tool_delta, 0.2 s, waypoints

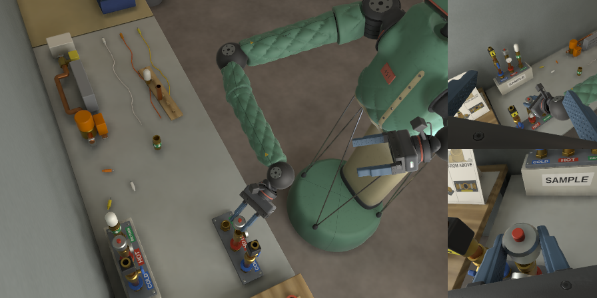R 129 1286 493, -60 55 -58, -69 0 72, 39. L 386 862 510, -92 38 2, 18 37 91, 110. Base. Camera 1523, 5 86 51, 100 -6 0

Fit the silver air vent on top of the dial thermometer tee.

R493490509501500500462 L500501501500500500500 B500500500
